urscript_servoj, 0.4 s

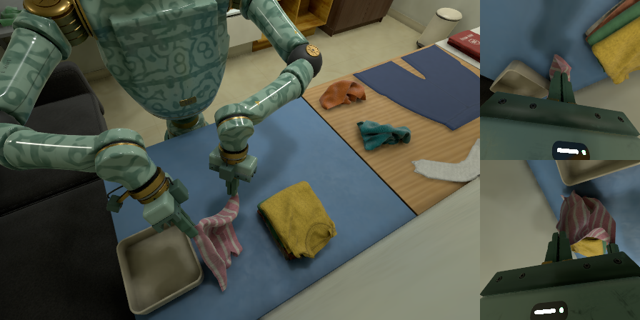R joints 78 39 -73 97 83 -78 -5, 596 -142 251, 50 27 -82, -86 16 -48, 2. L joints 77 14 -83 87 90 -94 50, 513 -7 168, 24 -15 -96, 77 63 10, 1. Torso joints 382. Base. Camera 777 -129 746, -49 27 -83, 45 89 2
servoj([1.3604, 0.6787, -1.2808, 1.6845, 1.4495, -1.3637, -0.0936]) # right
rq_move(251) # right
servoj([1.3448, 0.2447, -1.4537, 1.5257, 1.5678, -1.6488, 0.8767]) # left
rq_move(252) # left
set_torso([0.382])
set_base([0.000, 0.000, 0.0000])

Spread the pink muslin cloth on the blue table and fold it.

servoj([1.4408, 0.7413, -1.2975, 1.8518, 1.5954, -1.5236, 0.0461]) # right
rq_move(244) # right
servoj([1.4398, 0.3628, -1.4362, 1.7655, 1.7128, -1.7569, 0.7840]) # left
rq_move(247) # left
set_base([0.000, 0.000, 0.0001])
